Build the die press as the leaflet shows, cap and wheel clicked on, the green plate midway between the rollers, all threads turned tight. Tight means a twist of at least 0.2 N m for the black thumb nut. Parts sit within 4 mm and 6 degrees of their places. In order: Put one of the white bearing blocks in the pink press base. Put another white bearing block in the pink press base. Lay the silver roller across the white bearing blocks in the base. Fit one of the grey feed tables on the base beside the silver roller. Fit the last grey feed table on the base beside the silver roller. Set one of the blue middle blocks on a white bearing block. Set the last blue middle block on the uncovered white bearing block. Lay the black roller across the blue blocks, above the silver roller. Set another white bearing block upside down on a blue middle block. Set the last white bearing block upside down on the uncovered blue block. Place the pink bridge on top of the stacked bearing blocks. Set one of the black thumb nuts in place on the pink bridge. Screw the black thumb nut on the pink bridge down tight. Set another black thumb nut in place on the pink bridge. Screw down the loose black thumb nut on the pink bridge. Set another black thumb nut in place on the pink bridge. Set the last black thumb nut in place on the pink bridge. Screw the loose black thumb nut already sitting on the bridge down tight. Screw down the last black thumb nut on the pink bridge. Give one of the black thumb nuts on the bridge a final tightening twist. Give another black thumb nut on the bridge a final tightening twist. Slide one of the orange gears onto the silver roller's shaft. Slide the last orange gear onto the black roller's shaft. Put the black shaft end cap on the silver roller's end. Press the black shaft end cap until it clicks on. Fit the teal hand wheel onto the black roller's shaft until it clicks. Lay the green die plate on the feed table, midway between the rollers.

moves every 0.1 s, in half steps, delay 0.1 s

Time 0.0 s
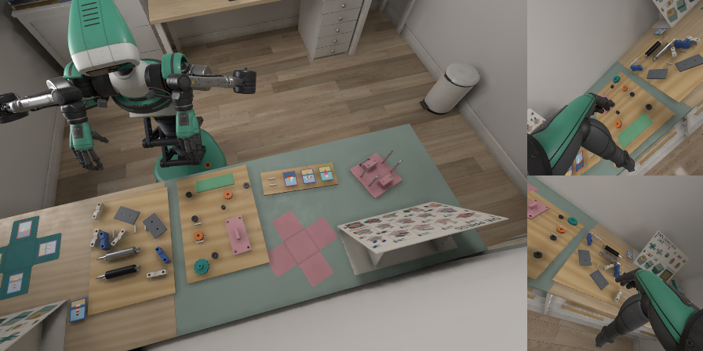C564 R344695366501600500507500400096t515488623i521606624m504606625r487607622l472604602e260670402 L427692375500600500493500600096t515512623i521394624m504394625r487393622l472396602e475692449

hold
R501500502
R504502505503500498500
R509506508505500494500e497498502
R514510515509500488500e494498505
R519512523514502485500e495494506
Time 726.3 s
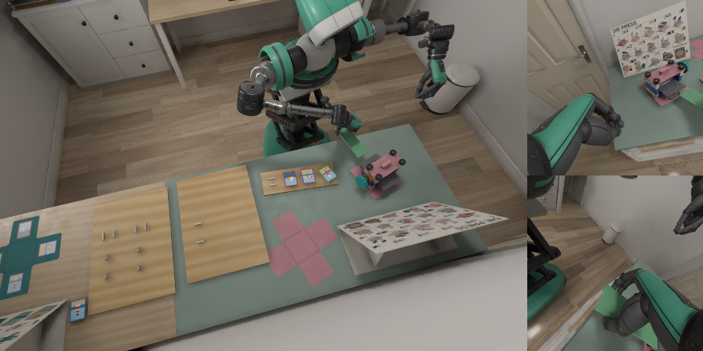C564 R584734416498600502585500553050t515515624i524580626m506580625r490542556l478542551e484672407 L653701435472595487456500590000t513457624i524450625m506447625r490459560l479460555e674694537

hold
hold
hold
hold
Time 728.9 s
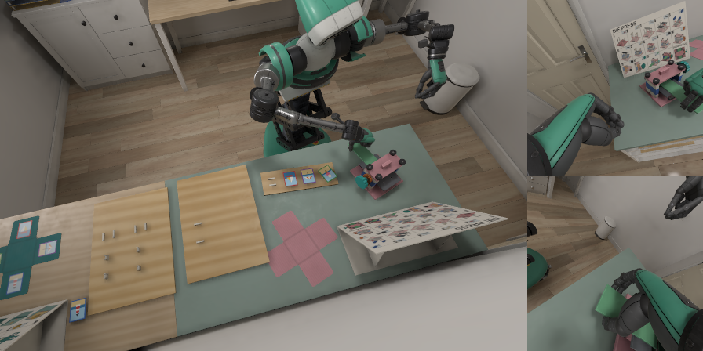C564 R597739398506600494584499554050t515515624i524580626m506580625r490542556l478542551e495677403 L653700435472595487456500590000t513457624i524450625m506447625r490459560l479460555e674694537

R526498461e526554485
R514500472e515558486
R505500486
hold
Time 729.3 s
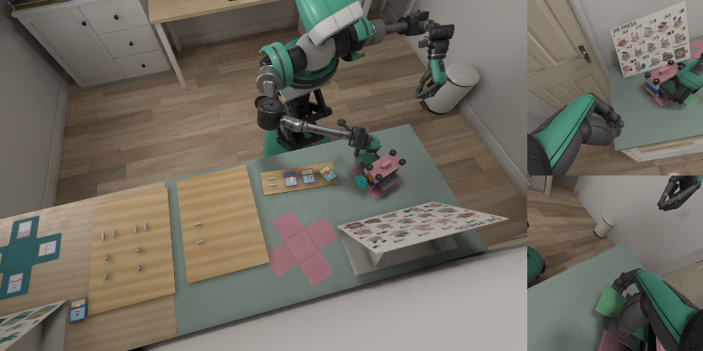C564 R602739390506600494584499554050t515515624i524580626m506580625r490542556l478542551e501685401 L653700435472595487456500590000t513457624i524450625m506447625r490459560l479460555e674693537

hold
R498500501
hold
hold
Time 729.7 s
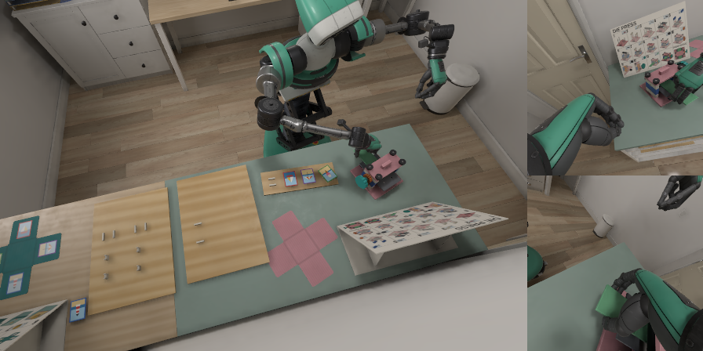C564 R602739390506600493584499554050t515515624i524580626m506580625r490542556l478542551e501686401 L653700435472595487456500590000t513457624i524450625m506447625r490459560l479460555e674693537

hold
R500498503
hold
hold
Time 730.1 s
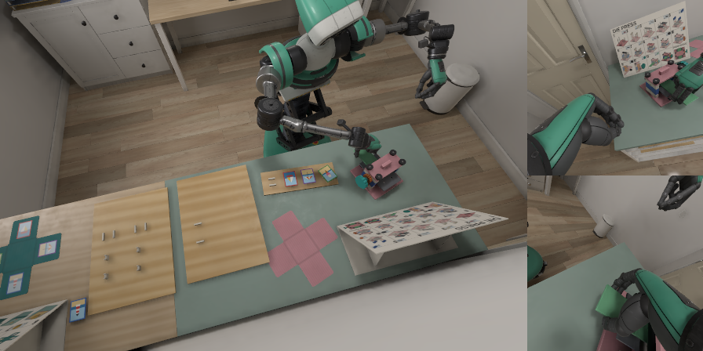C564 R602739390506600493584499554050t515515624i524580626m506580625r490542556l478542551e500686401 L653700435472595487456500590000t513457624i524450625m506447625r490459560l479460555e674693537

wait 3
R502498499
hold
R500500500
hold
hold
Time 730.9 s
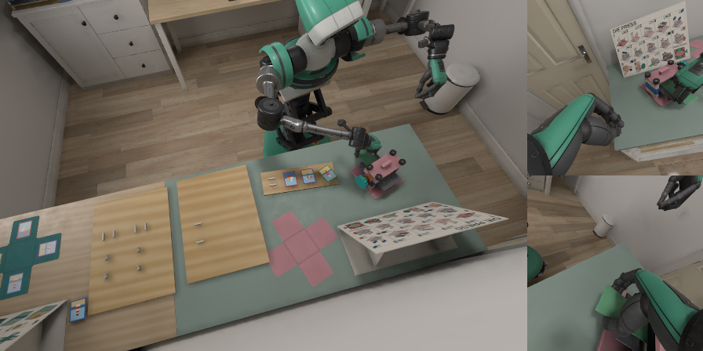C564 R602739390506600493584499554050t515515624i524580626m506580625r490542556l478542551e501686401 L653700435472595487456500590000t513457624i524450625m506447625r490459560l479460555e674693537

R499498498
hold
R499498498
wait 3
R500498500
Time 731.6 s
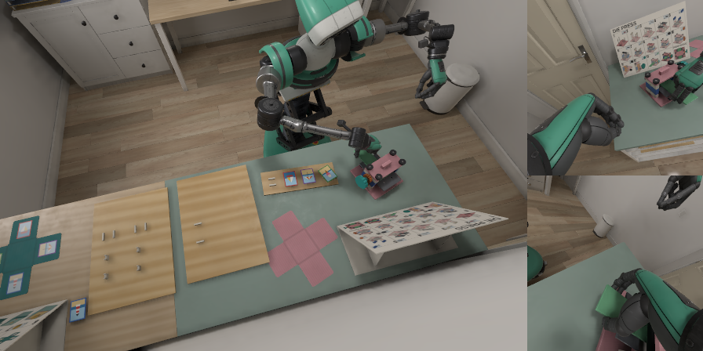C564 R602739390506600493584499554050t515515624i524580626m506580625r490542556l478542551e501686401 L653700435472595487456500590000t513457624i524450625m506447625r490459560l479460555e674693537

R500496500 L500504500e500510497
Re498506497 L500514500e502522493
Re496512495 L500524497501500502500e504536489
R500496500e495518494 L500528497e506544488
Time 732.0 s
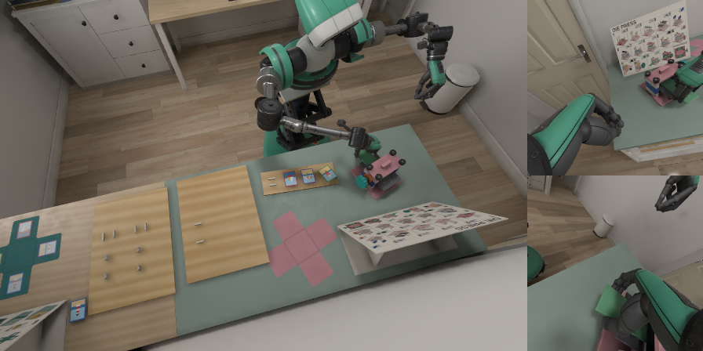C564 R602739390506600493584499554050t515515624i524580626m506580625r490542556l478542551e501686400 L653703435472595487456500590000t513457624i524450625m506447625r490459560l479460555e674696536

Rt501526495r500501500e494522492 L500534500e506548488
Re496526491 L501538502e507554490
Re497528490 L500536500e508554487
Re497528490 L500536500e508554487
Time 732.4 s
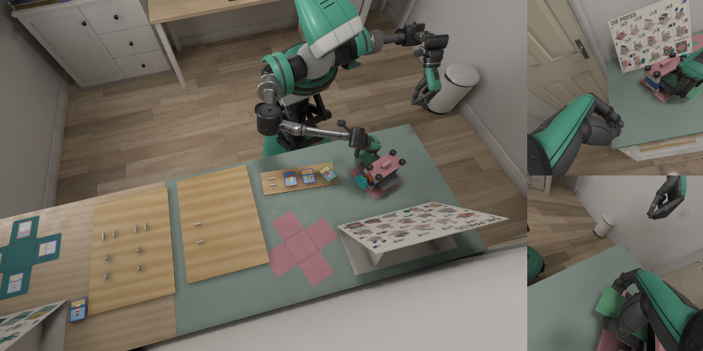C564 R602739390506600493584499554050t515514624i524580626m506580625r490543556l478542551e500691398 L654711434472595487456499590000t513457624i524450625m506447625r490459560l479460555e676706534

R501498502502500499500e497530490 L500536503e505552486
Re498528491 L498532501e506550488
Re500522493 L498524501e506542488
R498502501e501522492 L500520503e506538488
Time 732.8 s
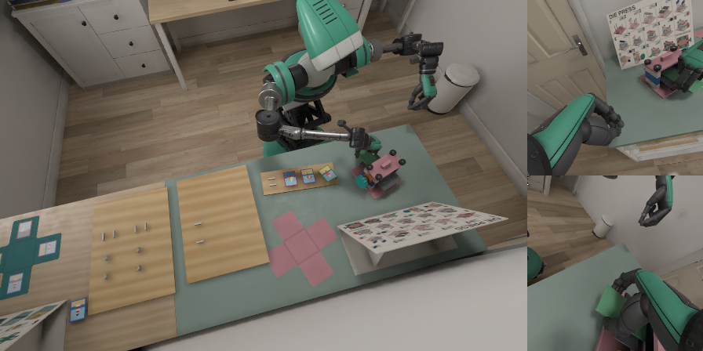C564 R602738390506600494584498554050t515514624i524579625m506580625r490543556l478542551e499697396 L654718434472595487456500590000t513457624i524450625m506447625r490459560l479460555e677717532

Re501516494 L500512503e504530489
R500500500 Le503520490
L497498502
hold
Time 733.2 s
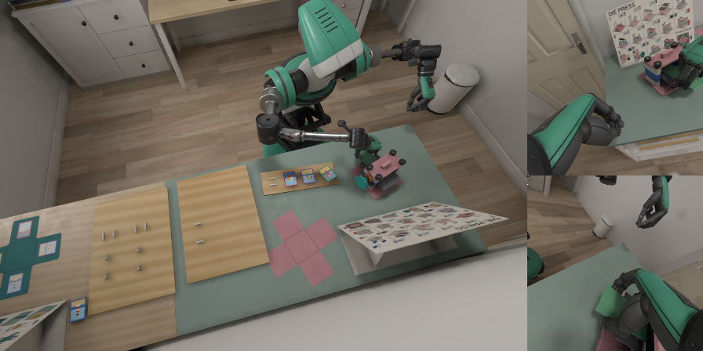C564 R602738390506600494584498554050t515514624i524579625m506580625r490543556l478542551e500701395 L653720435472595487456500590000t513457624i524450625m506447625r490459560l479460555e678724529

R500502500
hold
hold
R502500496
